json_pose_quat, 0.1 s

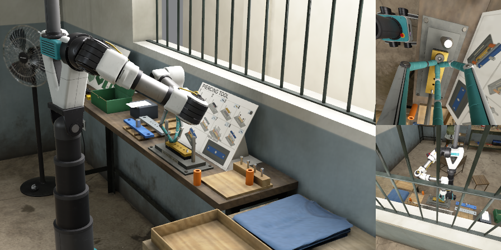R 455 -108 70, -1 -1 -100, 89 -45 0, 2, tips 0 -10 198, 2 6 196, -5 0 197. Base. Camera -883 -1799 916, 60 72 -34, 77 -64 1
{"arm": {"position": [0.455, -0.108, 0.070], "rotation": [0.002, 0.852, 0.524, -0.005], "gripper": 0.002, "thumb": [0.000, -0.010, 0.198], "index": [0.002, 0.006, 0.196], "middle": [-0.005, 0.000, 0.197]}, "base": [0.000, 0.000, 0.000]}

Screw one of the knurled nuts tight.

{"arm": {"position": [0.456, -0.105, 0.069], "rotation": [0.001, 0.884, 0.468, -0.006], "gripper": 0.000, "thumb": [0.000, -0.002, 0.195], "index": [-0.003, -0.002, 0.193], "middle": [0.004, -0.002, 0.194]}}
